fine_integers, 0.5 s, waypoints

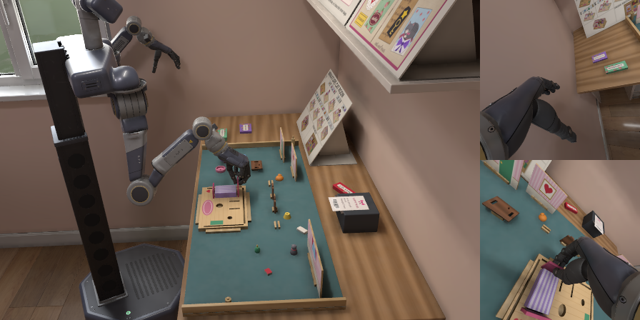R 383 -367 876, -5 -4 -100, 90 -43 -2, 1, tips 15 38 124, 24 53 126, 6 54 125, -10 42 57, -22 41 52. L 367 368 1091, 0 0 -100, -100 0 0, 96, tips 15 12 123, 21 -106 124, 4 -106 125, -13 -107 122, -28 -104 102. Base. Camera -133 -1566 1697, 35 80 -49, 90 -42 -4
38337,-36703,87621,26449,16678,-969,91,1498,3797,12443,2436,5336,12592,590,5440,12549,-1026,4216,5739,-2172,4109,5174,36702,36773,109053,22190,-22191,-11,9600,1508,1204,12307,2107,-10568,12423,401,-10621,12530,-1251,-10689,12155,-2811,-10438,10221,0,0,0

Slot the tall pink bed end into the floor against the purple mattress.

38167,-37065,87021,26595,16775,-83,0,1623,4581,12227,2292,4741,12383,554,5027,12349,-1064,4256,5742,-2110,4031,5226,36696,36753,109060,22191,-22186,-3,9600,1507,1205,12307,2107,-10568,12423,401,-10621,12530,-1251,-10689,12155,-2811,-10438,10222,-8,-6,1
